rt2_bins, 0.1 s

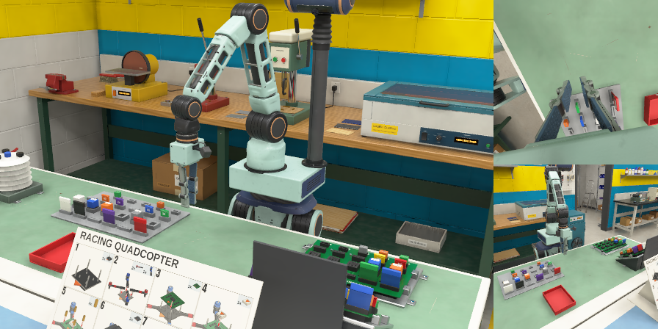R 372 -80 114, 0 0 -100, 100 2 0, 23. Base. Camera 1628 828 744, -83 -47 -32, -50 87 2

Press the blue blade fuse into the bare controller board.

0 126 109 128 128 128 128 213 128 128 128
